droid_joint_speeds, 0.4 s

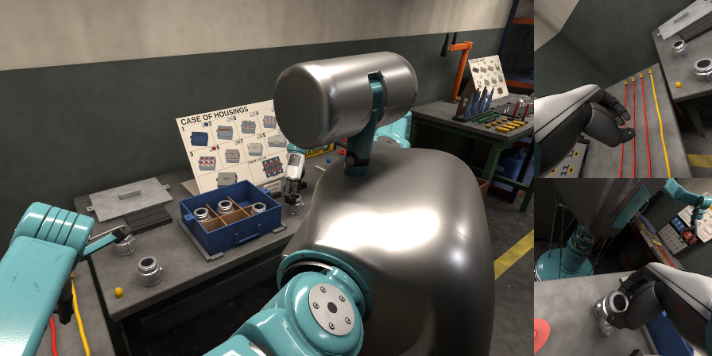R joints 116 95 -112 115 123 -77 -81, 332 -372 917, 0 0 -100, -9 100 0, 38, tips 15 19 125, 21 72 126, 4 71 125. L joints 130 74 -105 129 74 -74 57, 472 300 1033, 0 0 -100, -100 0 0, 15, tips 15 -31 124, 21 -62 125, 4 -62 125. Torso joints 248. Base. Camera 15 480 1463, 39 -80 -47, -90 -44 0

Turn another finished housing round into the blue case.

[0.23, 0.02, 0.08, 0.02, 0.08, -0.23, 0.17, 0.79, 0.003, 0.028, -0.008, -0.001, -0.020, -0.005, -0.001, -0.014, -0.003, 0.01, 0.00, 0.00, 0.00, 0.01, -0.01, 0.00, 0.84, 0.000, 0.000, 0.000, 0.000, 0.000, 0.000, 0.000, 0.000, 0.000, -0.002, 0.000, 0.000, 0.000]
